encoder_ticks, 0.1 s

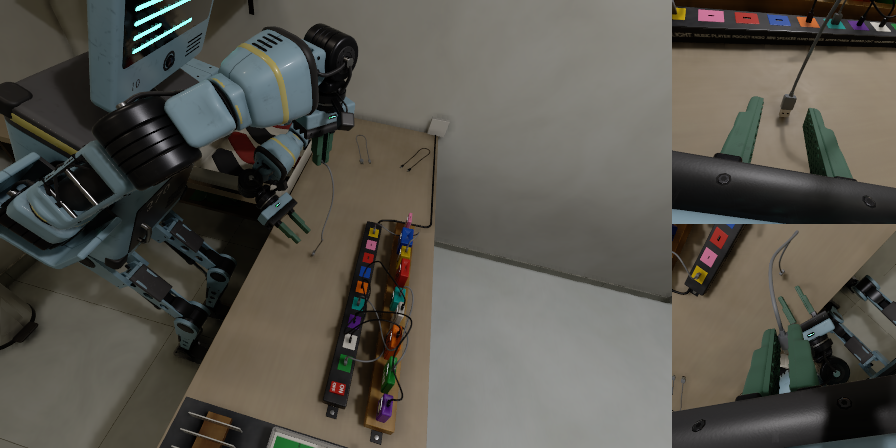R joints 157 1 -103 61 130 -99 -83, 506 21 371, -2 1 -100, -62 -78 1, 9. L joints 109 30 -115 136 -2 -86 -77, 455 53 63, 84 -29 -45, -33 -95 -1, 37. Torso joints 380. Base. Camera 636 -518 767, -10 67 -73, 97 24 9
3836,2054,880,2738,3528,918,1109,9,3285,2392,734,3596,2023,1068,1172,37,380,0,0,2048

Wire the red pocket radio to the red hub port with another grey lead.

3832,2057,880,2747,3524,925,1113,0,3279,2386,729,3590,2005,1070,1174,37,380,0,0,2048
